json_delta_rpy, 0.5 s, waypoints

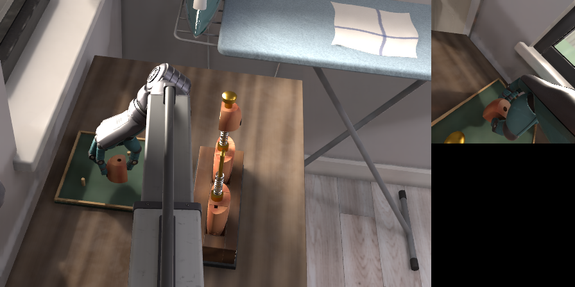R 740 255 68, -1 0 -100, -36 93 0, 38, tips 15 19 122, 24 72 123, 6 72 123, -8 28 68, -16 30 58. Base. Camera -167 -30 1053, 72 6 -69, 17 -98 9

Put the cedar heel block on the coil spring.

{"arm": {"position": {"x": -32.1, "y": -45.1, "z": 80.2}, "rotation": {"roll": -0.8, "pitch": -0.1, "yaw": -39.6}, "grip": 0.24, "thumb": {"thumb_x": 1.0, "thumb_y": 18.1, "thumb_z": -3.9}, "index": {"index_x": -1.0, "index_y": -9.0, "index_z": -1.0}, "middle": {"middle_x": -1.0, "middle_y": -9.0, "middle_z": -2.0}, "ring": {"ring_x": 0.1, "ring_y": 0.2, "ring_z": -5.1}, "little": {"little_x": 0.0, "little_y": 0.9, "little_z": -0.4}}}
